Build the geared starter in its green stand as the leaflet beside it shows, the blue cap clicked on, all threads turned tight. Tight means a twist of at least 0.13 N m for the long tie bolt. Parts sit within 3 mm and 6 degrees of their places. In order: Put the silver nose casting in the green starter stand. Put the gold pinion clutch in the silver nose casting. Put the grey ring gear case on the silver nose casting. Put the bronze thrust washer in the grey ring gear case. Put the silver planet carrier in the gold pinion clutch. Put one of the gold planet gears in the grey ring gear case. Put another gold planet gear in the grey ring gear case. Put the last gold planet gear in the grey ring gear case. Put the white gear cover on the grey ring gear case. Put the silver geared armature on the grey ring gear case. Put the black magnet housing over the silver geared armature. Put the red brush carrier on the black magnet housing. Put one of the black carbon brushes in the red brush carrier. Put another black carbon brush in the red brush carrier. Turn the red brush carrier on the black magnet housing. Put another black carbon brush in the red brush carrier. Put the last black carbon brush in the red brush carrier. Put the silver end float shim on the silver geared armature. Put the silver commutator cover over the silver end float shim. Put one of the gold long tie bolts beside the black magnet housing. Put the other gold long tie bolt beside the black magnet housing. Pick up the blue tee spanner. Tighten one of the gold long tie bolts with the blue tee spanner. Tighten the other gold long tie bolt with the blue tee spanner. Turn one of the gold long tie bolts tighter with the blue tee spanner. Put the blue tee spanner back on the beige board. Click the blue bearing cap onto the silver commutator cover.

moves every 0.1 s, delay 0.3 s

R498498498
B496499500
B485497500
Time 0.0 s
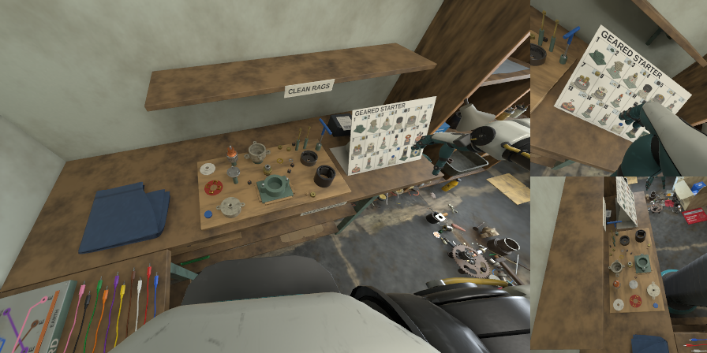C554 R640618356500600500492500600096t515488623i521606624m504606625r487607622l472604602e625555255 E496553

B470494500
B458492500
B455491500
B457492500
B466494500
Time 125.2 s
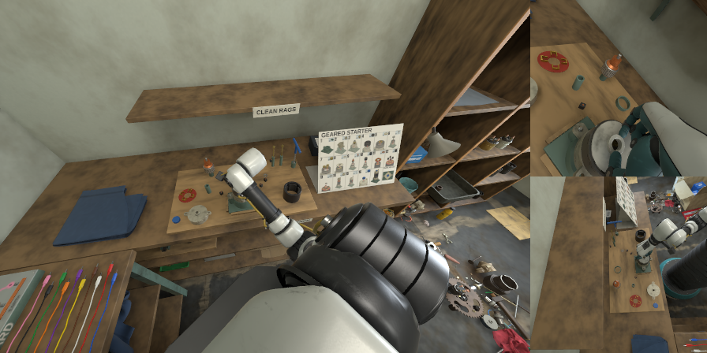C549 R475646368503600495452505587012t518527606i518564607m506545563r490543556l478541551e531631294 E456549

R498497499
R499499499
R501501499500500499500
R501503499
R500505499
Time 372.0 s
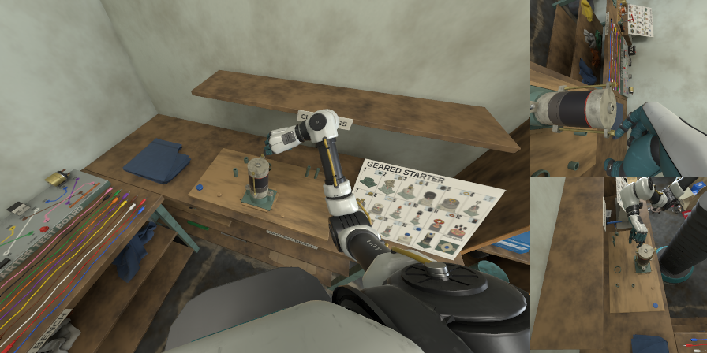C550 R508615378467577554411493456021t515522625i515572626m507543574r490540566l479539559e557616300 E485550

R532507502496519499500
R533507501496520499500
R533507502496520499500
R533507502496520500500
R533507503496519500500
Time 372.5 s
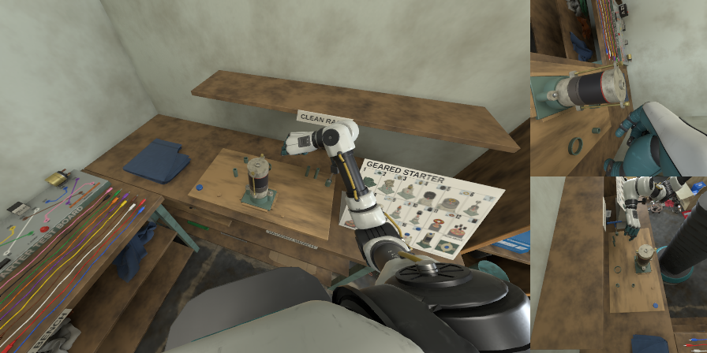C550 R526620380487581557401492488021t515522625i515572626m507543574r490540566l479539559e573617291 E485550

R533508503497519500500
R533507503497520499500
R533507503496520499500
R533507503496519499500
R533507503496519499500
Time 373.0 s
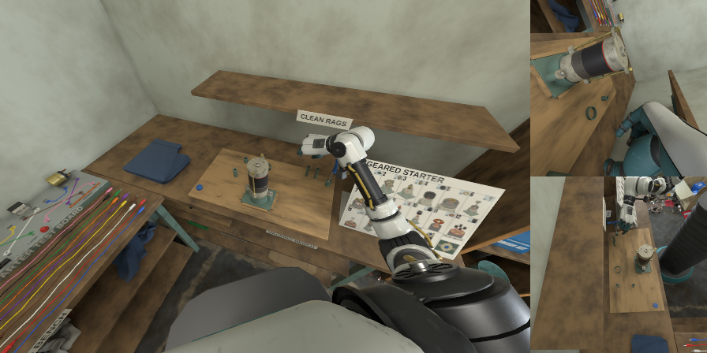C550 R545625382508585551404493527021t515522625i515572626m507543574r490540566l479539559e587613283 E485550

R533508503496520499500
R533507504496520500500
R533508504496519500500
R534507504496519499500
R531507503497518499500
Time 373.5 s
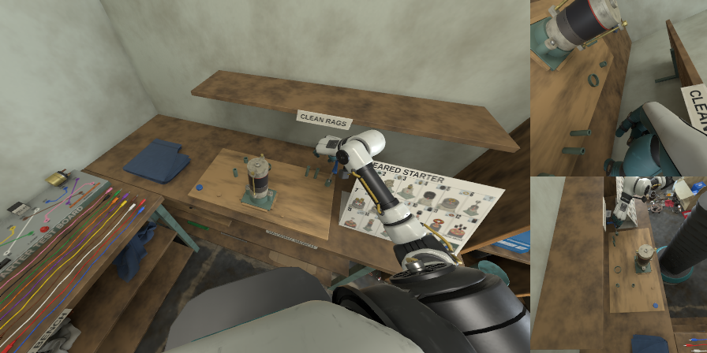C550 R563629384524589539419496558021t515522625i515572626m507543574r490540566l479539559e593610280 E485550

R520503501498513499500
R507500500
hold
hold
hold
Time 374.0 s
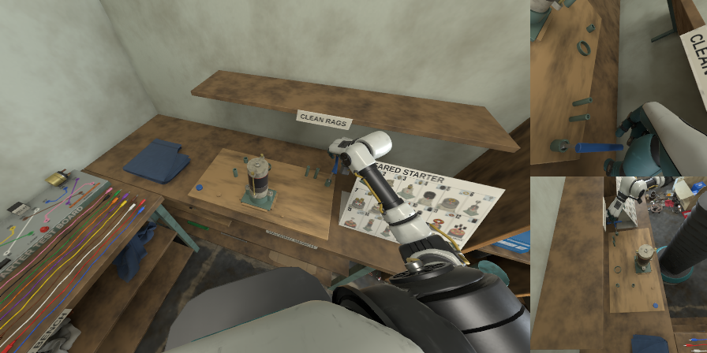C550 R576633385533590528435500576021t515522625i515572626m507543574r490540566l479539559e594609279 E485550

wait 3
R498504500500499500500
R498510501
R499513500500499501500
R499511500500499500500
R500509499
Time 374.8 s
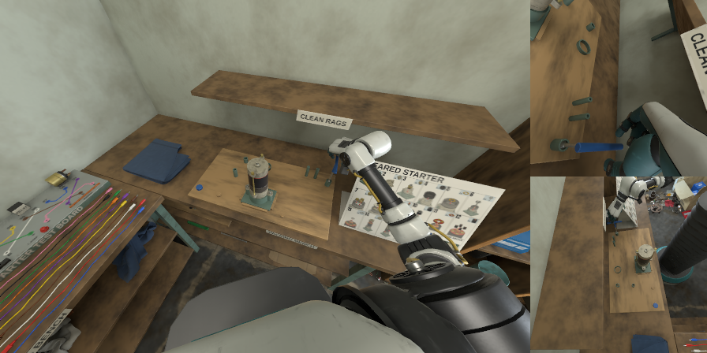C550 R576634385532590528434500576021t515522625i515572626m507543574r490540566l479539559e593610279 E485550

R499508499
R499505499
hold
hold
hold
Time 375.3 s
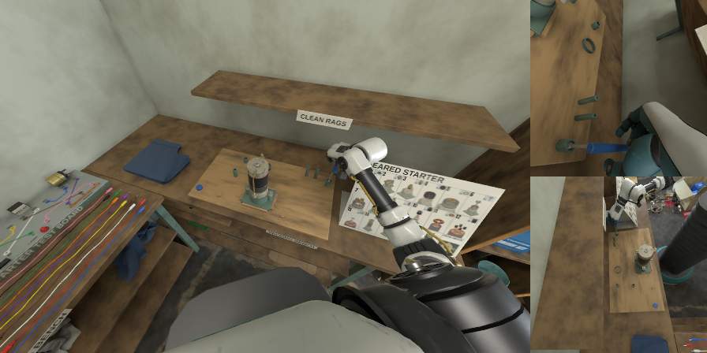C550 R576640385532590528434500575021t515522625i515572626m507543574r490540566l479539559e591612278 E485550

Rt501507500i500494500
hold
Rt500507500i500494500
Rt500506500i500494500
Rt499505500i500494500
Rt500506500i501494500
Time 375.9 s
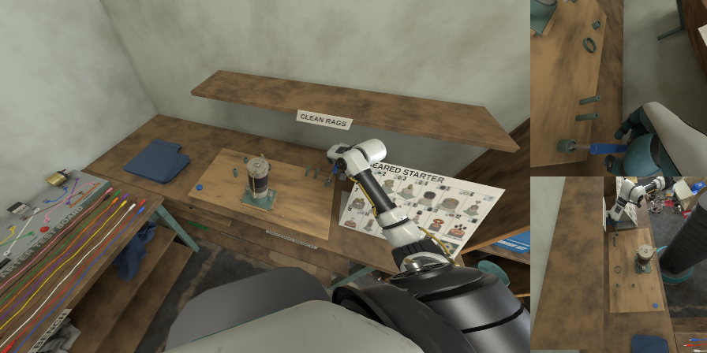C550 R576640385532590528434500575013t515528625i515567626m507543574r490540566l479539559e591612278 E485550

Rt500506500i501493500
Rt500506500i500494500
Rt500502499i500497499
Rt501506497i501494497m500500499r500500499
Rt501510496i502490496m500500497r500500497l500500497
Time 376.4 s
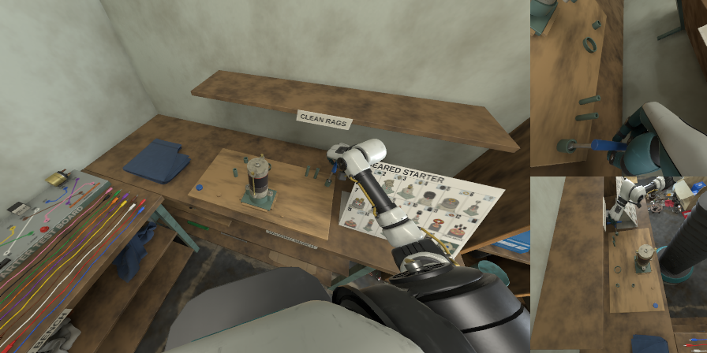C550 R576640385532590528434500575001t515535625i516559626m507543574r490540566l479539559e591612278 E485550

Rl501500497
R498494500m500500497r500500497
R498488500m500500497r500500497l501501498
R498482500m500500497r500500497l500500498
R499480499
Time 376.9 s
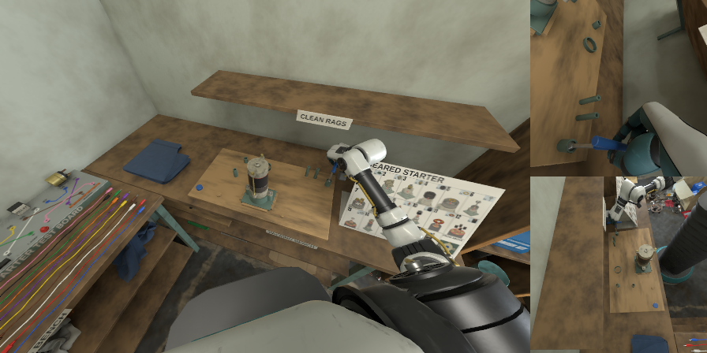C550 R576640385532590528434500575000t516536624i516558625m507544571r490540563l479539557e591612278 E485550

R499479499m500500497r500500497l500500498
R499480499
R498484499m500500497r500501497l500501498
R498491499
Rm500500497l500501498
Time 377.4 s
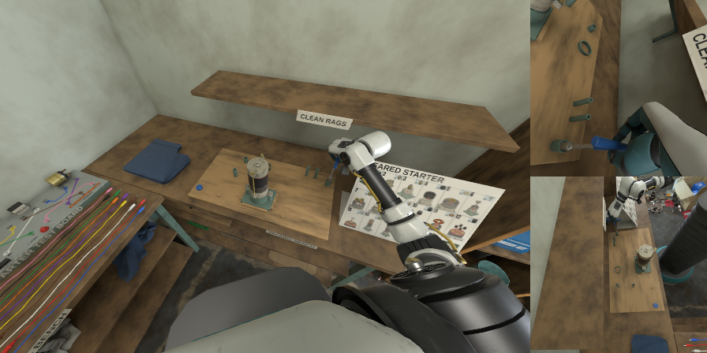C550 R576632385532590528434500575000t516536624i516558625m507544567r490540559l479540554e593609280 E485550

Rm500501498r499501499
hold
R500496499
R499487499t500509497r500502499l500501500
R498477499
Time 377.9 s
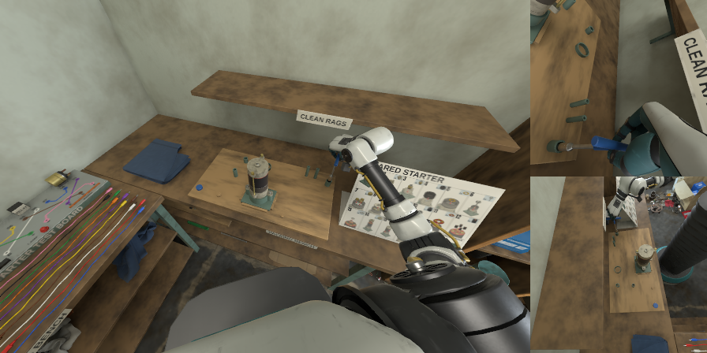C550 R575630385532590528434500575000t516536624i516558625m507544563r490541557l478541551e594608281 E485550

R494468496
R489469491
R479481481
R472496475
R479502480
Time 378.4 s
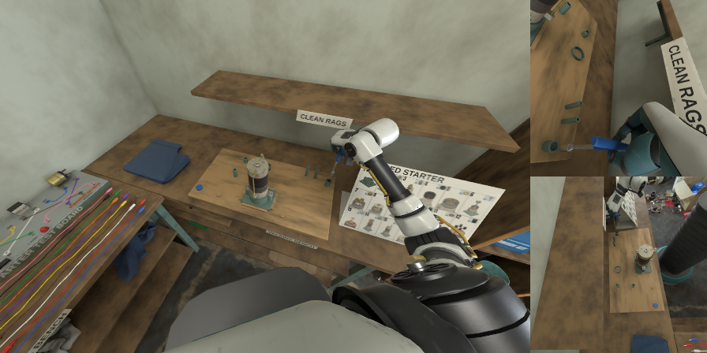C550 R574621384532590529434500575000t515537624i516558625m507545563r490543556l478542551e596605282 E485550

R490500491
R498498499
hold
hold
hold
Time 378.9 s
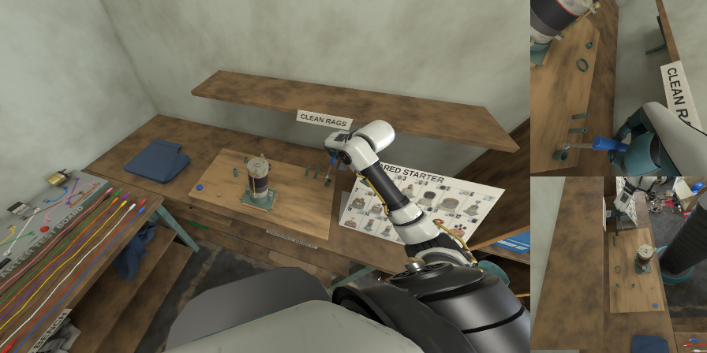C550 R567619377532590528434500575000t515537624i516558625m507545563r490543556l478542551e596607280 E485550

B499500501
B492504508
B480509521
B465515536
B453519548
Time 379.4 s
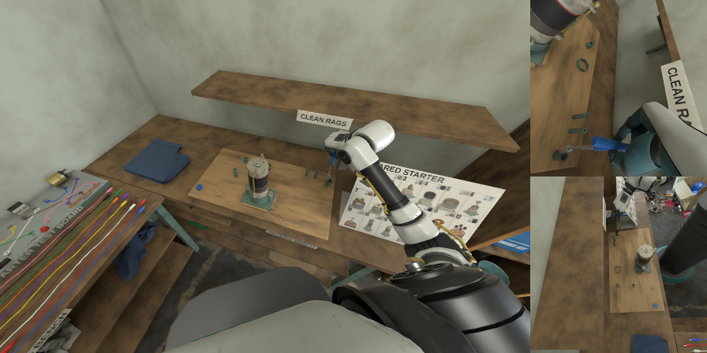C550 R566620377532590528434500575000t515537624i516558625m507545563r490543556l478542551e596607279 E485550

B446522555
B444522556
B449520551
B458517543
B472512531
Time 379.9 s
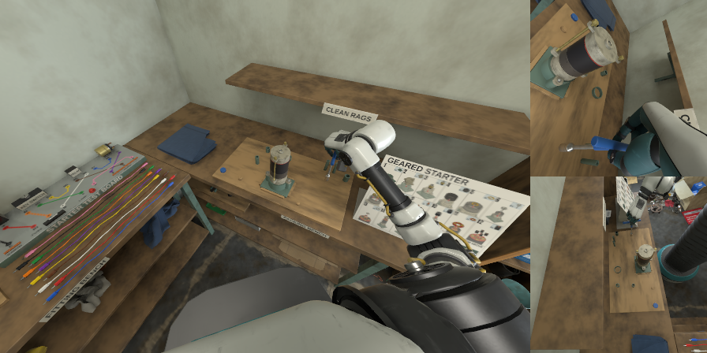C550 R567618376532590529434500575000t515537624i516558625m507545563r490543556l478542551e598606280 E485550

B486506515
hold
hold
hold
R497496497500500500500
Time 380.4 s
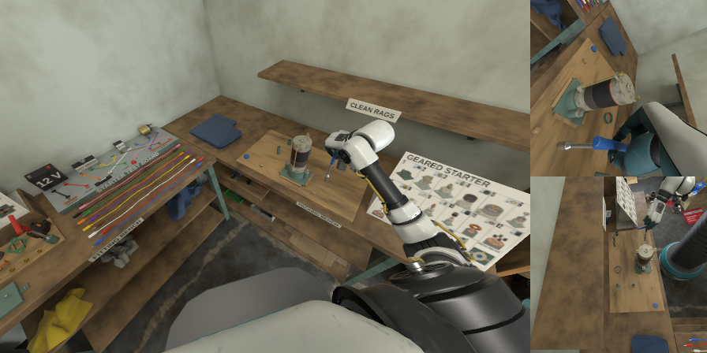C550 R567619378532590529434500575000t515537624i516558625m507545563r490543556l478542551e596607282 E485550

hold
hold
hold
hold
hold
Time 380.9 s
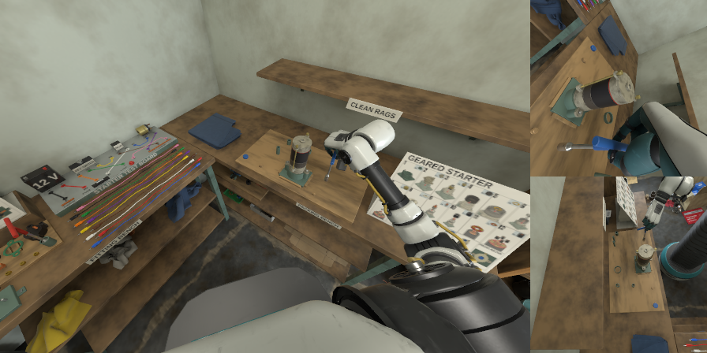C550 R566619377532591528434500575000t515537624i516558625m507545563r490543556l478542551e596607280 E485550

R489478505
R480457509
R472445512500500501500
R471446513499500501500
R469449515
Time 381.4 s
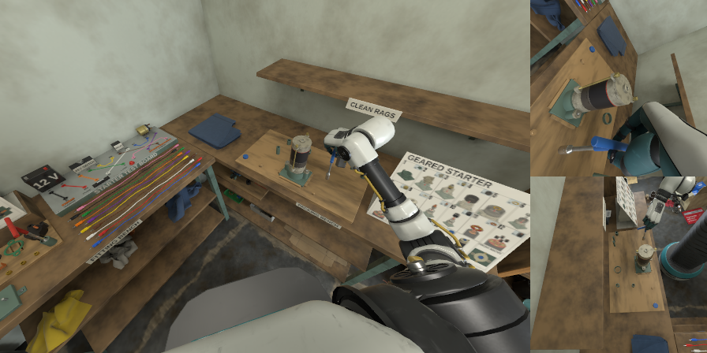C550 R564614378532591528434500575000t515537624i516558625m507545563r490543556l478542551e594607282 E485550

R468452516499500500500
R464458517499500501500
R461461518499500501500
R457469520499500501500
R457476520
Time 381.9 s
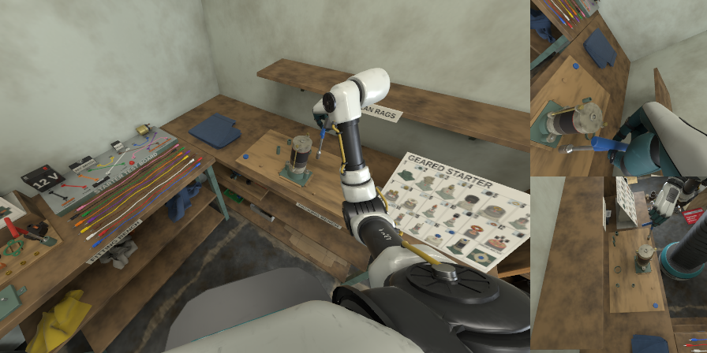C550 R550590385530591527434500575000t515537624i516558625m507545563r490543556l478542551e565607306 E485550

R470486513
R488493504500500500500
hold
hold
hold
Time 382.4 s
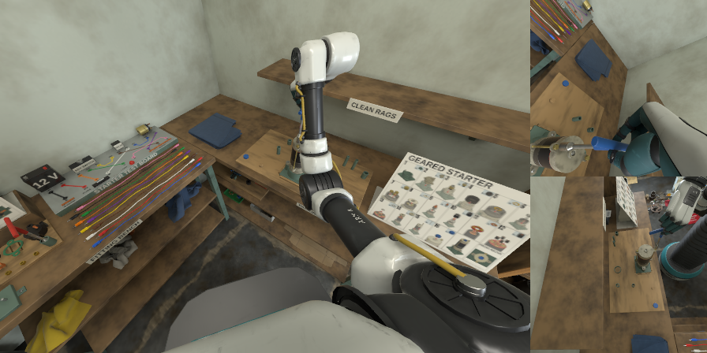C550 R533579394529592525434501575000t515537624i516558625m507545563r490543556l478542551e536596319 E485550

hold
hold
R497498498
hold
hold
